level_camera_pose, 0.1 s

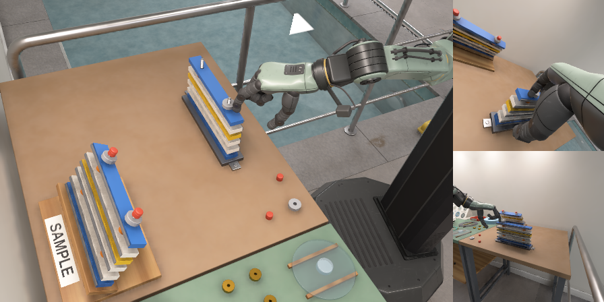R 123 666 696, -34 94 6, -92 -35 16, 47, tips 19 9 149, 19 97 150, 8 52 89, -14 49 79. Base. Camera 812, 7 75 66, 100 -9 0
R531666424466594506408465516047t500500500i500500500m500500500r500500500 B500500500

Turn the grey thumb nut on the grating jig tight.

R525667424466594506407466515049t501500500i501505500r500500499 B500500501
